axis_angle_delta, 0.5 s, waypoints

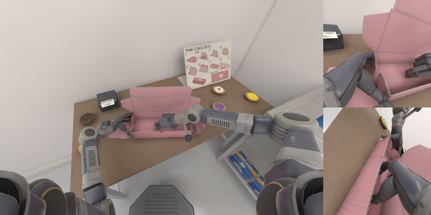R 467 -25 16, 31 3 -95, -2 100 3, 80, tips 11 -2 123, 22 98 124, 6 89 125, -10 40 66, -21 39 59. L 472 163 32, 7 -79 -62, -100 -7 -2, 96, tips 22 35 109, 23 -126 114, 4 -121 123, -14 -123 115, -26 -98 106. Base. Head 0 50. Camera 105 2 630, 64 0 -77, 0 -100 0

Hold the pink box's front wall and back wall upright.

right position: -0.2 -0.9 2.9; rotation: -0.96 0.26 0.08 1.7; gripper: 4.8; thumb: 0.4 1.6 0.1; index: 0.2 -1.7 0.1; middle: 0.0 -1.3 0.0; ring: 0.0 0.0 0.0; little: -0.1 0.0 -0.1
left position: 0.1 -0.8 -0.7; rotation: -0.03 0.84 0.53 1.1; thumb: 0.1 0.1 0.0; index: 0.2 0.5 0.4; middle: 0.0 0.0 0.0; ring: 0.0 0.1 -0.1; little: -0.3 0.2 0.1
base: 0.0 0.0 0.0
head: 0.2 0.0
